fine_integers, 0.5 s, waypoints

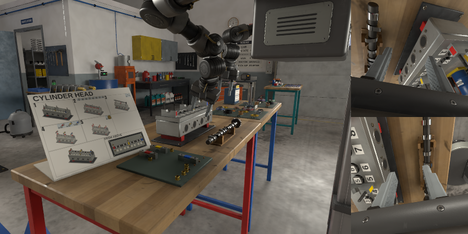R 455 -412 215, 10 3 -99, -97 -20 -11, 44. L 439 -138 165, 40 -31 -86, 91 19 36, 58. Base. Camera -46 705 343, 58 -79 -21, -81 -59 0
45455,-41226,21537,-23660,19294,-956,4391,43908,-13753,16524,17249,19547,494,5791,0,0,0

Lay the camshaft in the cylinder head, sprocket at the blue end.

45615,-41081,21535,-23666,19297,-964,4391,43951,-13669,16476,17241,19545,489,5791,2,0,-1248
